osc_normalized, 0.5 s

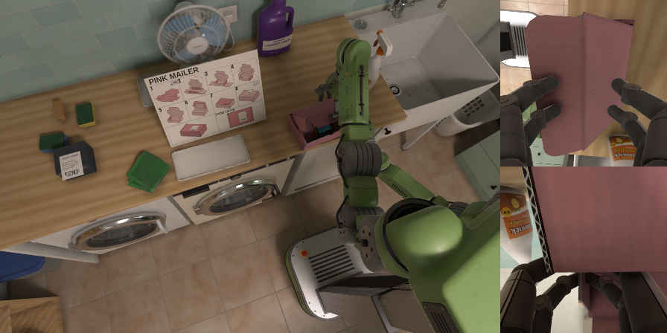R 583 -105 1009, 100 -4 -2, 4 100 3, 0, tips 18 -10 144, 18 3 144, -18 7 144, -18 -5 145. L 572 15 1109, -3 0 -100, 100 5 -3, 60, tips 19 39 146, 18 -37 146, -18 -35 145, -18 39 146. Base. Camera 114 508 2021, 34 -14 -93, -33 -94 2

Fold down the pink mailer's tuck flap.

[0.004, -0.001, -0.002, 0.000, 0.000, 0.000, 1.00, 0.000, 0.000, 0.000, 0.000, -0.005, -0.009, 0.000, 0.000, 0.000, 0.000, 0.000, 0.000, 0.026, 0.001, -0.222, -0.010, 0.198, 0.001, 0.35, 0.000, -0.076, -0.009, 0.000, 0.110, -0.017, 0.000, 0.127, -0.019, 0.000, -0.107, -0.016, 0.000, 0.000, 0.000]
